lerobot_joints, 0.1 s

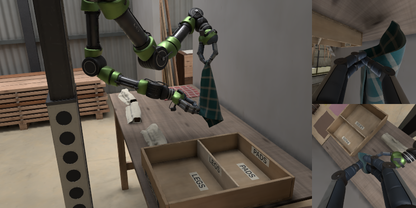R joints -34 33 87 -62 -115 -145, 545 -56 393, -22 -43 -87, -75 65 -13, 0, tips 0 -7 146, 12 6 147, -12 5 147. L joints -33 -13 89 -77 -25 -22, 501 -40 152, 59 -70 -41, 77 64 0, 0, tips 0 3 145, 12 -3 146, -12 -3 147. Torso joints 845. Base. Camera -19 -1272 685, 23 91 -35, 96 -26 -4
{"right_j1.pos": -33.8, "right_j2.pos": 33.0, "right_j3.pos": 86.6, "right_j4.pos": -61.8, "right_j5.pos": -115.2, "right_j6.pos": -144.7, "right_grip.pos": 0, "right_thumb_x.pos": 0.0, "right_thumb_y.pos": -6.6, "right_thumb_z.pos": 146.1, "right_index_x.pos": 11.5, "right_index_y.pos": 6.1, "right_index_z.pos": 147.0, "right_middle_x.pos": -11.5, "right_middle_y.pos": 5.4, "right_middle_z.pos": 147.1, "left_j1.pos": -32.9, "left_j2.pos": -12.6, "left_j3.pos": 88.6, "left_j4.pos": -77.4, "left_j5.pos": -24.9, "left_j6.pos": -21.6, "left_grip.pos": 0, "left_thumb_x.pos": 0.0, "left_thumb_y.pos": 2.6, "left_thumb_z.pos": 144.8, "left_index_x.pos": 11.5, "left_index_y.pos": -2.8, "left_index_z.pos": 146.5, "left_middle_x.pos": -11.5, "left_middle_y.pos": -3.3, "left_middle_z.pos": 146.9, "t1.pos": 844.7, "forward.pos": 0.0, "left.pos": 0.0, "turn_left.pos": 0.0}

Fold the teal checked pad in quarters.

{"right_j1.pos": -33.8, "right_j2.pos": 33.0, "right_j3.pos": 86.6, "right_j4.pos": -61.8, "right_j5.pos": -115.2, "right_j6.pos": -144.7, "right_grip.pos": 0, "right_thumb_x.pos": 0.0, "right_thumb_y.pos": 8.7, "right_thumb_z.pos": 138.7, "right_index_x.pos": 11.5, "right_index_y.pos": -5.0, "right_index_z.pos": 141.5, "right_middle_x.pos": -11.5, "right_middle_y.pos": -7.4, "right_middle_z.pos": 141.4, "left_j1.pos": -32.9, "left_j2.pos": -12.6, "left_j3.pos": 88.6, "left_j4.pos": -77.4, "left_j5.pos": -24.9, "left_j6.pos": -21.6, "left_grip.pos": 0, "left_thumb_x.pos": 0.0, "left_thumb_y.pos": -7.4, "left_thumb_z.pos": 140.0, "left_index_x.pos": 11.5, "left_index_y.pos": 4.7, "left_index_z.pos": 143.0, "left_middle_x.pos": -11.5, "left_middle_y.pos": 4.5, "left_middle_z.pos": 143.2, "t1.pos": 844.7, "forward.pos": 0.2, "left.pos": 0.0, "turn_left.pos": 0.0}
